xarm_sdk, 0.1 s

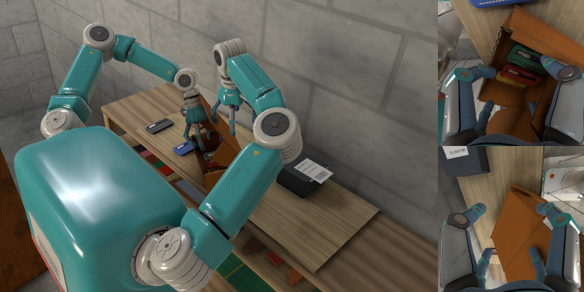R 462 30 247, 15 0 -99, -67 74 -10, 97, tips 0 -56 124, 57 0 123, 0 54 124, -57 0 123. L 450 148 103, 0 -47 -88, 74 59 -32, 101, tips 0 63 121, 38 0 119, 0 -51 123, -53 0 123. Base. Camera -191 -643 853, 53 60 -60, 76 -65 3
right.set_servo_cartesian([462.2, 30.3, 246.7, -174.5, 6.3, -137.5])
right.set_gripper_position(651)
right.move_thumb(0.0, -56.2, 123.6)
right.move_index(56.7, 0.0, 123.4)
right.move_middle(0.0, 53.8, 123.6)
right.move_ring(-56.8, 0.0, 123.2)
left.set_servo_cartesian([449.7, 148.4, 102.9, -159.9, 20.2, 136.0])
left.set_gripper_position(684)
left.move_thumb(0.0, 63.3, 121.3)
left.move_index(38.0, 0.0, 118.8)
left.move_middle(0.0, -51.5, 123.3)
left.move_ring(-53.5, 0.0, 123.3)
base.move(0.0, 0.0, 0.0)

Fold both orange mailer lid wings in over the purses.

right.set_servo_cartesian([462.4, 30.3, 245.4, -174.3, 6.3, -137.3])
right.set_gripper_position(691)
right.move_thumb(0.0, -56.4, 123.6)
right.move_index(57.1, 0.0, 123.4)
right.move_middle(0.0, 59.8, 122.6)
right.move_ring(-56.6, 0.0, 123.7)
left.set_servo_cartesian([434.7, 140.9, 72.6, -159.0, 18.2, 135.7])
left.set_gripper_position(703)
left.move_thumb(0.0, 65.3, 121.3)
left.move_index(91.1, 0.0, 108.9)
left.move_middle(0.0, -51.3, 123.2)
left.move_ring(-51.8, 0.0, 123.1)
